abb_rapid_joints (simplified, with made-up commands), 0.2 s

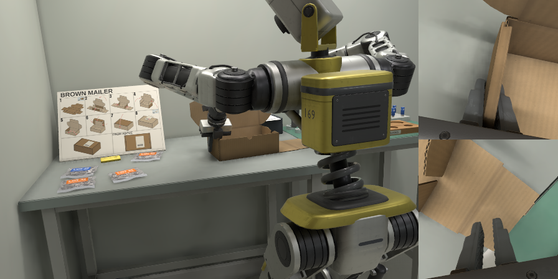R joints 109 32 -119 83 110 -71 -4, 515 -175 85, 2 6 -100, 74 -67 -2, 14. L joints 103 34 -123 101 68 -58 77, 528 164 28, 44 6 -90, 1 -100 -6, 11. Torso joints 337. Base. Camera -792 494 386, 95 -23 -23, -25 -97 -7
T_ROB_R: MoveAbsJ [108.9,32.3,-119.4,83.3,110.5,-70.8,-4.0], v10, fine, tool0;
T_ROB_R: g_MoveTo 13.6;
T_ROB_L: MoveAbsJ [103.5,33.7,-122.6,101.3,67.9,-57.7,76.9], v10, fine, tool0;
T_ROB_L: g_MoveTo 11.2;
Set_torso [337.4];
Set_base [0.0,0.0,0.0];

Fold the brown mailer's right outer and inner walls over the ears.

T_ROB_R: MoveAbsJ [108.9,33.8,-122.0,82.9,110.0,-69.6,7.2], v150, fine, tool0;
T_ROB_R: g_MoveTo 11.1;
T_ROB_L: MoveAbsJ [102.2,31.6,-123.8,99.8,67.1,-59.1,78.0], v50, fine, tool0;
T_ROB_L: g_MoveTo 7.1;
Set_torso [336.2];
Set_base [-0.2,0.0,0.0];
